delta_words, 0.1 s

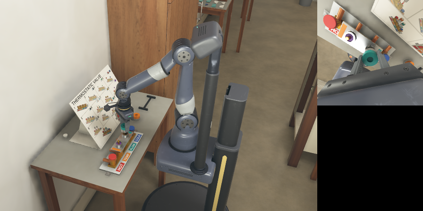R -144 1084 1287, 0 100 0, -55 0 84, 40. Base. Camera 1218, 2 59 81, 100 -3 0

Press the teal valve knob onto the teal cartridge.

R right 1 down 6 tipaway 0 close 8 B500500500
